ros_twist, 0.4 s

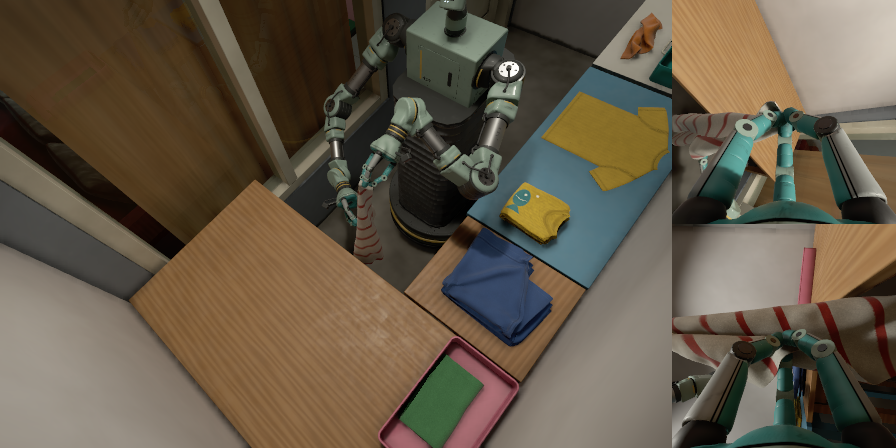R 616 41 869, 49 86 12, -35 32 -88, 0, tips 0 -6 148, 7 1 147, -7 6 149. L 598 114 1181, 91 5 -41, 40 8 91, 0, tips 0 7 148, 1 -3 146, -8 -3 149. Base. Camera 1024 618 2204, -23 -42 -88, -68 72 -16

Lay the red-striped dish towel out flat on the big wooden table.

right_twist: {linear: {x: -0.008, y: -0.031, z: -0.003}, angular: {x: -0.23, y: 0.00, z: -0.17}}
right_gripper: {position: 0.045}
right_thumb: {thumb_x: 0.000, thumb_y: 0.000, thumb_z: 0.000}
right_index: {index_x: 0.000, index_y: 0.000, index_z: 0.000}
right_middle: {middle_x: 0.000, middle_y: 0.000, middle_z: 0.000}
left_twist: {linear: {x: 0.001, y: 0.060, z: -0.032}, angular: {x: -0.03, y: -0.01, z: -0.03}}
left_gripper: {position: 0.045}
left_thumb: {thumb_x: 0.000, thumb_y: 0.000, thumb_z: 0.000}
left_index: {index_x: 0.000, index_y: 0.000, index_z: 0.000}
left_middle: {middle_x: 0.000, middle_y: 0.000, middle_z: 0.000}
cmd_vel: {linear: {x: 0.000, y: 0.000}, angular: {z: 0.000}}
